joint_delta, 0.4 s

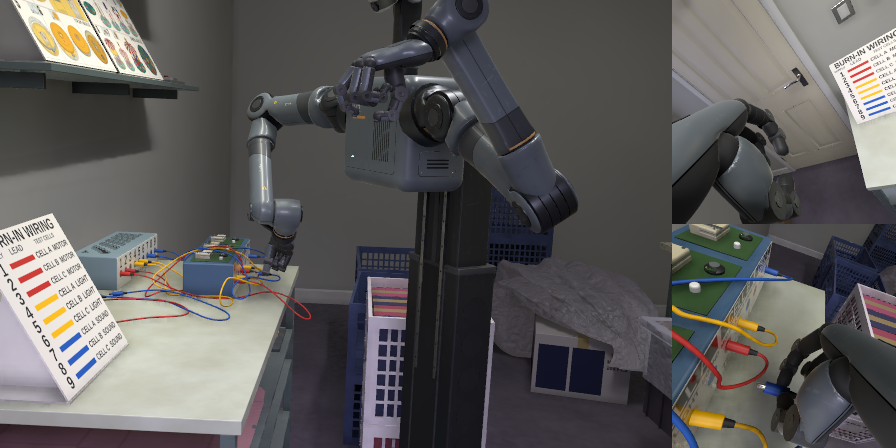R joints 46 84 -102 128 -138 82 29, 222 -374 858, 31 -11 -94, -61 -79 -11, 0, tips 17 34 108, 25 55 110, 6 45 63, -14 43 56. L joints -7 57 56 136 81 -99 13, 392 440 1297, 20 -2 -98, -97 11 -20, 10, tips 18 -28 107, 26 -65 109, 6 -44 75, -13 -40 67. Torso joints 769. Base. Camera 924 1380 1307, -45 -88 -16, -89 45 4

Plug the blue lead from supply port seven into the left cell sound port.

R523529516478547478437501t502511495i499490493m500500500r500500500 L500500499500500500500501t500500499i500499500m500500500r500499500 B500500500
